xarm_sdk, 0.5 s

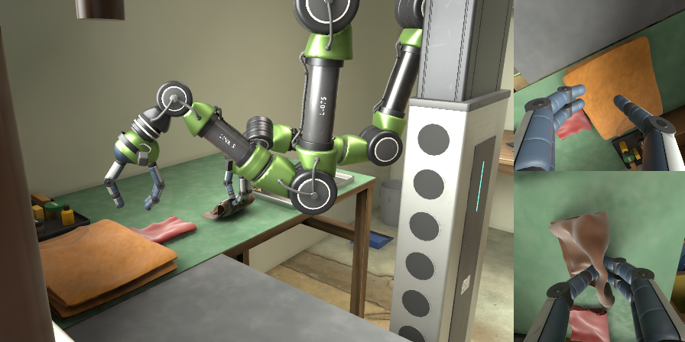R 447 131 58, 15 0 -99, -99 1 -15, 0, tips 0 -7 147, 12 10 148, -12 10 147. L 351 514 187, 7 12 -99, 47 87 14, 40, tips 0 29 145, 12 -28 147, -12 -28 147. Base. Camera -462 975 534, 66 -68 -30, -72 -69 -1
right.set_servo_cartesian([446.9, 130.7, 58.1, -171.5, 0.1, -90.6])
right.set_gripper_position(0)
right.move_thumb(0.0, -6.6, 147.2)
right.move_index(11.5, 10.0, 148.1)
right.move_middle(-11.5, 10.0, 147.5)
left.set_servo_cartesian([350.9, 514.0, 187.0, 172.1, 0.1, 151.8])
left.set_gripper_position(271)
left.move_thumb(0.0, 29.2, 145.3)
left.move_index(11.5, -27.8, 146.9)
left.move_middle(-11.5, -28.5, 146.7)
base.move(0.0, 0.0, 0.0)

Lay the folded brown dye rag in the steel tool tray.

right.set_servo_cartesian([445.4, 108.4, 111.3, -164.2, -0.1, -94.8])
right.set_gripper_position(4)
right.move_thumb(0.0, 15.0, 135.4)
right.move_index(11.5, -7.9, 140.2)
right.move_middle(-11.5, -5.8, 140.6)
left.set_servo_cartesian([351.1, 514.1, 186.8, 172.1, 0.1, 151.8])
left.set_gripper_position(269)
left.move_thumb(0.0, 29.1, 144.9)
left.move_index(11.5, -27.7, 147.0)
left.move_middle(-11.5, -28.2, 146.7)
